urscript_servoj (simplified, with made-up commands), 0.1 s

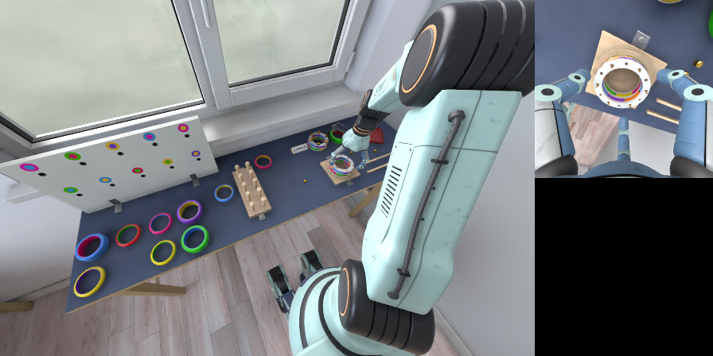R joints 39 23 105 10 44 50, 357 -298 73, 0 0 -100, -9 -100 0, 103, tips 0 -59 147, 51 29 147, -52 30 147. Torso joints 183. Base. Camera 43 183 640, 51 -22 -83, -39 -92 0
servoj([0.6738, 0.4016, 1.8292, 0.1719, 0.7688, 0.8687])
rq_move(71)
set_thumb([0.000, -0.059, 0.147])
set_index([0.051, 0.029, 0.147])
set_middle([-0.052, 0.030, 0.147])
set_torso([0.183])
set_base([0.000, 0.000, 0.0000])

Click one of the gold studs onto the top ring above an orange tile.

servoj([0.6752, 0.4047, 1.8222, 0.1713, 0.7731, 0.8727])
rq_move(73)
set_thumb([0.000, -0.057, 0.147])
set_index([0.050, 0.029, 0.147])
set_middle([-0.050, 0.029, 0.147])
